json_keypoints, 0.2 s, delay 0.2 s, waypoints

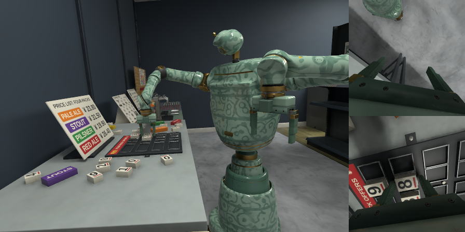R 490 -323 883, 0 0 -100, -83 56 0, 62. L 402 387 1002, 0 -1 -100, 0 100 -1, 110. Base. Camera 968 714 1188, -54 -83 -18, -83 55 -7
{"right": {"points": [490.8, -322.3, 1002.9, 524.1, -345.4, 882.8, 456.4, -299.6, 883.1]}, "left": {"points": [401.0, 387.7, 1122.4, 401.6, 451.9, 1001.9, 401.5, 321.9, 1002.8]}, "base": [0.0, 0.0, 0.000]}

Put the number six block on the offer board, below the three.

{"right": {"points": [490.7, -325.2, 1033.8, 526.4, -350.1, 913.7, 453.8, -300.8, 913.9]}, "left": {"points": [401.6, 386.9, 1122.5, 401.4, 451.9, 1002.5, 401.4, 321.9, 1002.5]}}
